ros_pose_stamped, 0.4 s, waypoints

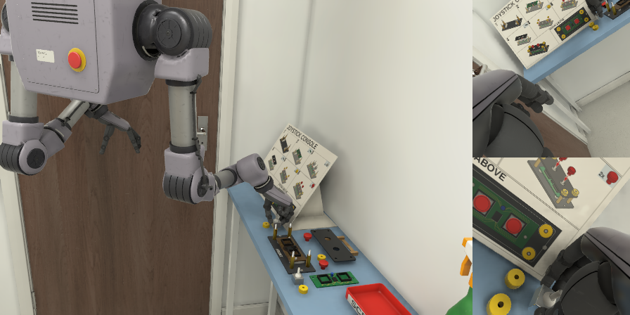R 434 -357 846, -1 0 -100, 60 -80 0, 21, tips 15 28 124, 22 64 126, 5 64 125, -12 42 56, -28 39 51. L 320 189 1019, 0 0 -100, -70 72 0, 96, tips 15 12 123, 26 -105 124, 5 -106 125, -16 -106 122, -40 -102 103. Base. Camera -721 -684 1484, 87 37 -34, 41 -91 6
right_pose: {position: {x: 0.4342, y: -0.3570, z: 0.8461}, orientation: {x: -0.948, y: -0.317, z: 0.005, w: 0.001}}
right_gripper: {position: 0.0212}
right_thumb: {thumb_x: 0.0145, thumb_y: 0.0277, thumb_z: 0.1243}
right_index: {index_x: 0.0219, index_y: 0.0636, index_z: 0.1258}
right_middle: {middle_x: 0.0050, middle_y: 0.0643, middle_z: 0.1250}
right_ring: {ring_x: -0.0117, ring_y: 0.0422, ring_z: 0.0564}
right_little: {little_x: -0.0276, little_y: 0.0394, little_z: 0.0512}
left_pose: {position: {x: 0.3199, y: 0.1895, z: 1.0186}, orientation: {x: 0.376, y: -0.927, z: 0.002, w: 0.001}}
left_gripper: {position: 0.0960}
left_thumb: {thumb_x: 0.0150, thumb_y: 0.0120, thumb_z: 0.1231}
left_index: {index_x: 0.0259, index_y: -0.1054, index_z: 0.1244}
left_middle: {middle_x: 0.0050, middle_y: -0.1062, middle_z: 0.1253}
left_ring: {ring_x: -0.0161, ring_y: -0.1064, ring_z: 0.1217}
left_little: {little_x: -0.0397, little_y: -0.1020, little_z: 0.1032}
base: {forward: 0.0000, left: 0.0000, turn_left: 0.000}

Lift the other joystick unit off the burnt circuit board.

right_pose: {position: {x: 0.4332, y: -0.3577, z: 0.8228}, orientation: {x: -0.948, y: -0.317, z: 0.002, w: 0.000}}
right_gripper: {position: 0.0062}
right_thumb: {thumb_x: 0.0159, thumb_y: 0.0420, thumb_z: 0.1203}
right_index: {index_x: 0.0210, index_y: 0.0536, index_z: 0.1229}
right_middle: {middle_x: 0.0050, middle_y: 0.0583, middle_z: 0.1229}
right_ring: {ring_x: -0.0117, ring_y: 0.0428, ring_z: 0.0557}
right_little: {little_x: -0.0273, little_y: 0.0393, little_z: 0.0513}
